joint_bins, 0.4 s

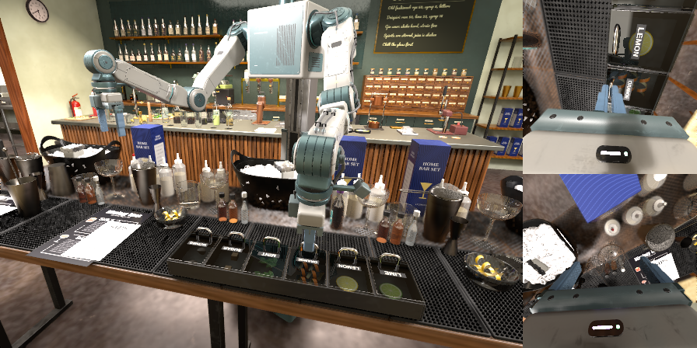R joints 47 0 67 0 -114 0, 724 -241 234, 0 0 -100, 0 100 0, 110. L joints 47 21 36 15 -94 -82, 674 477 72, -16 -7 -99, 90 41 -17, 6. Torso joints 851. Camera 1121 686 407, -75 -57 -35, -61 79 1

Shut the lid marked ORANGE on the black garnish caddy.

127 128 130 128 127 128 255 127 130 146 130 111 131 49 128
